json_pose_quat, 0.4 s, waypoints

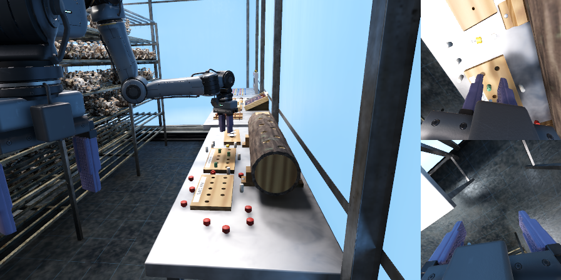R 546 -304 232, 0 0 -100, 0 -100 0, 94. L 345 544 103, 2 2 -100, 98 -18 2, 28. Base. Camera 860 -460 381, -49 83 -28, 86 50 -4
{"right": {"position": [0.546, -0.304, 0.232], "rotation": [0.000, -1.000, 0.000, 0.000], "gripper": 0.094}, "left": {"position": [0.345, 0.544, 0.103], "rotation": [0.000, -0.769, -0.639, -0.013], "gripper": 0.028}, "base": [0.000, 0.000, 0.000]}

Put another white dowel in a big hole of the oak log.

{"left": {"position": [0.265, 0.557, 0.056], "rotation": [0.002, -0.746, -0.666, -0.001]}}
